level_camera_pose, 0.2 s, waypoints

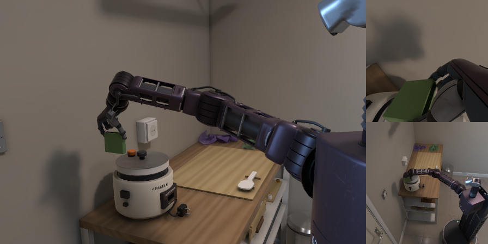R -230 261 974, 19 92 34, -89 1 46, 46, tips 12 -1 105, 12 78 105, 5 37 53, -9 35 47, -18 35 43. Base. Camera 588, -1 22 97, 100 3 0
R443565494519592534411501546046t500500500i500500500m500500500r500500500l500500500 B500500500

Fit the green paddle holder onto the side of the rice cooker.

R443570493518592535411500546031t501521500i501481501l501499501
